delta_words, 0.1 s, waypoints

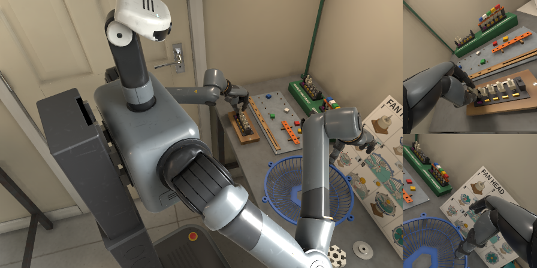R 390 704 575, 0 100 0, 86 0 51, 96, tips 17 -13 122, 29 106 123, 6 107 125, -18 107 121. L 108 835 947, 5 100 1, -85 5 -52, 1, tips 17 -34 124, 24 -58 125, 6 -44 67, -13 -41 60. Base. Camera 897, -5 72 69, 100 7 0

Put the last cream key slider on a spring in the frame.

R away 1 L down 8 near 1 ccw 1 tipright 1 close 1t502494498i499507498m500501500r500500500 B500500500
